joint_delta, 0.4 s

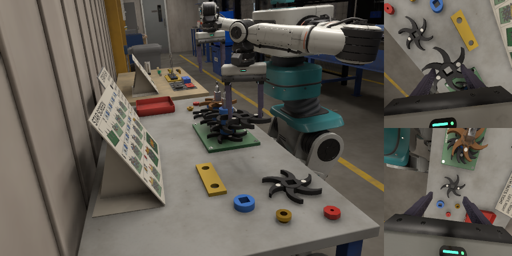R joints 105 61 -81 134 -70 101 -17, 305 -224 1034, 0 -1 -100, 100 5 0, 97. L joints 87 74 -79 128 -85 97 -61, 341 305 960, -1 0 -100, 91 -42 -1, 80. Torso joints 360. Base. Camera 657 1160 1272, -16 -92 -35, -98 20 -8

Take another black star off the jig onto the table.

R497287493416491463614500 L375507428489353366485490 T501 B500500500
